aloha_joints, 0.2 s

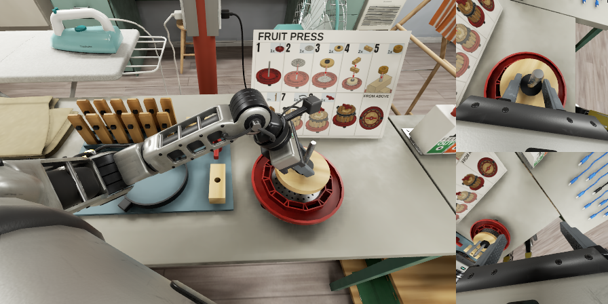R joints 108 35 -104 62 -76 94 -155, 561 -273 301, 0 0 -100, 0 -100 0, 110. L joints 30 24 -43 109 -133 71 -12, 448 2 119, 32 -58 -75, -89 -46 -2, 42. Torso joints 460. Base. Head 26 52. Camera 108 33 527, 56 27 -78, 43 -90 0
[0.527, 0.412, -0.757, 1.902, -2.322, 1.246, -0.201, 0.38, 1.877, 0.617, -1.810, 1.080, -1.324, 1.636, -2.700, 1.00, 0.460, 0.000, 0.000, 0.000, 0.449, 0.901]

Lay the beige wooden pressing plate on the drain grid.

[0.505, 0.411, -0.765, 1.853, -2.314, 1.196, -0.235, 0.30, 1.877, 0.618, -1.810, 1.083, -1.324, 1.636, -2.699, 1.00, 0.460, 0.000, 0.000, 0.000, 0.448, 0.901]
